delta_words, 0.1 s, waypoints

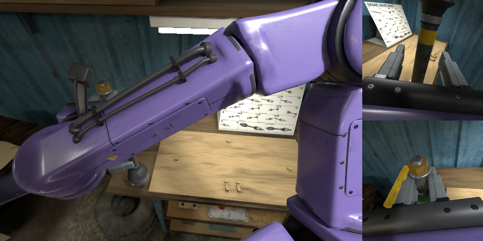R -171 228 302, -16 25 95, 99 1 16, 23. L -177 473 304, 97 0 24, 24 2 -97, 62. Base. Head -23 45. Camera 716, 0 71 71, 100 0 0

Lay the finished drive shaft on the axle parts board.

R left 1 down 1 tipnear 1 tipleft 1 close 23 L left 84 down 1 near 21 tipaway 0 B500500500 E505500
